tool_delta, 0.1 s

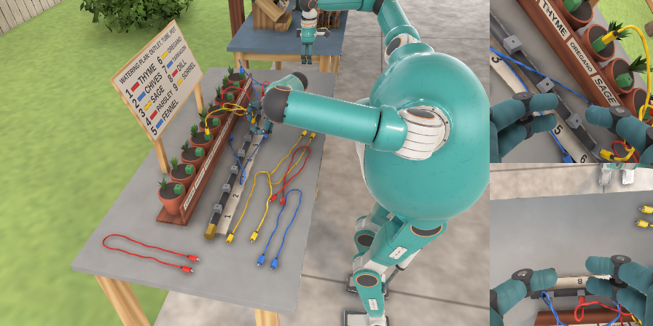R 199 709 1447, 2 100 -1, -26 -1 -96, 26, tips 0 -22 129, 12 21 130, -12 21 131. L -44 782 1127, -69 72 10, -41 -49 77, 26, tips 0 22 129, 12 -21 131, -12 -21 131. Base. Camera 933, -5 65 76, 100 8 0

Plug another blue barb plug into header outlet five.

R500500500500500500500t500500500i500501500m500501500 L514470507519478473501t500500500i500500500m500499501
